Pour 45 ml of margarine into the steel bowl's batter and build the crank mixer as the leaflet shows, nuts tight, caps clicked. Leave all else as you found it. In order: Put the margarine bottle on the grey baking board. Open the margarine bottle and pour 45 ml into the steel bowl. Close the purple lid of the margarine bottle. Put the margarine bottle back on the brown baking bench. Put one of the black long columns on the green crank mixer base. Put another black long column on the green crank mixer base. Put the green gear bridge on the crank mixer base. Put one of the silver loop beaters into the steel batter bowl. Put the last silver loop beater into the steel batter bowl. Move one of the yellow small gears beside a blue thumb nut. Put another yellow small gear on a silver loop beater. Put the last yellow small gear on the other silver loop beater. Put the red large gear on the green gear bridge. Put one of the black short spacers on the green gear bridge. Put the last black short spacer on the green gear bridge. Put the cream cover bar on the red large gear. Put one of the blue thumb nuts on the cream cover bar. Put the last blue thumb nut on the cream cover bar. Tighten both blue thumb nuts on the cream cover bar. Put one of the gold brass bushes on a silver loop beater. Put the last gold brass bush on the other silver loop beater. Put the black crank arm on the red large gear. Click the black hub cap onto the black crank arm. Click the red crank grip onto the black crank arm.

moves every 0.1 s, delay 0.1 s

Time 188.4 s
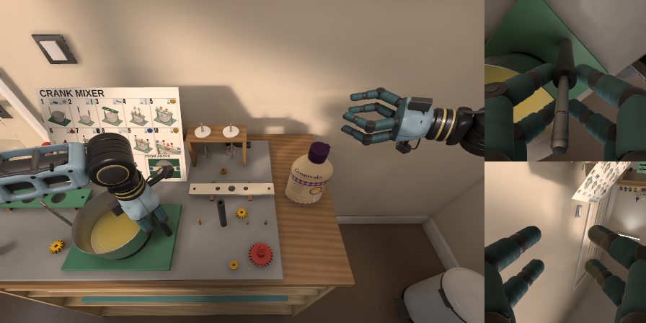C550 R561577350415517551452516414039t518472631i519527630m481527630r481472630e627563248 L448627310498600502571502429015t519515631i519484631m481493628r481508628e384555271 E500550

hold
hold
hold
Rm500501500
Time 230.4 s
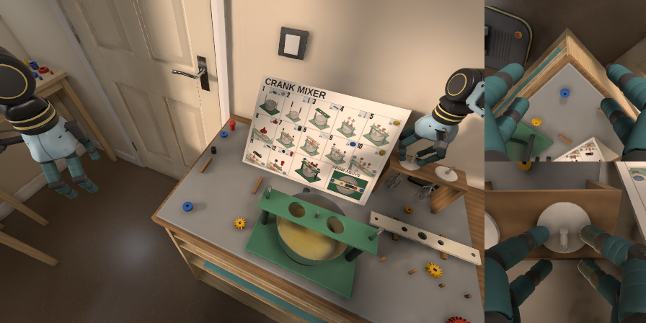C550 R622622361500600500410500544027t518478631i519521631m481521631r481479631e610557286 L419595326500600500467500594073t519545631i519455631m481455631r481544631e377549262 E500550

Rt500505500i500495500m500496500r500504500
hold
Rt500505500m500496500r500504500
Rt500504500i500495500m500496500r500504500
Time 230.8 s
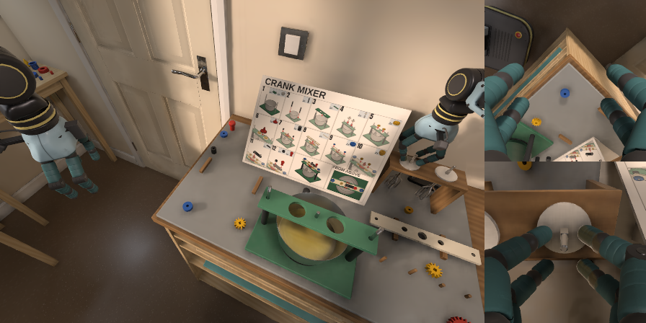C550 R622622361500600500410500544018t518483631i519517631m481518631r481482631e610557286 L419595326500600500467500594073t519545631i519455631m481455631r481544631e377549262 E500550

Rt500504500i500496500m500496500r500504500
Rt500504500i500496500m500496500r500504500
Rt500504500i500496500m500496500r500504500
Rt500504500i500496500m500496500r500504500
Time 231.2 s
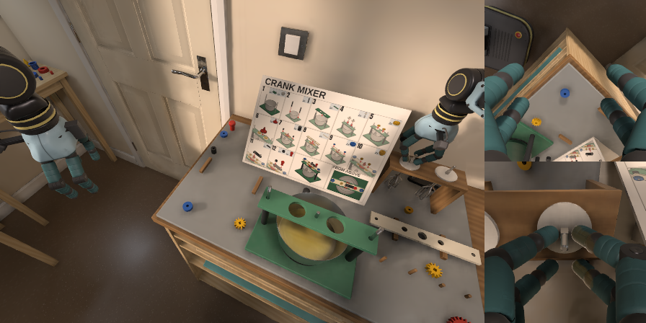C550 R622622361500600500410500544008t518488631i519512631m481513631r481487631e610557286 L419595326500600500467500594073t519545631i519455631m481455631r481544631e377549262 E500550

Rt500504500i500496500m500496500r500504500
R500500499t500499500i500499500m500496500r500504500
Rt500498500i500501500m500496500r500504500
Rm500496500r500504500
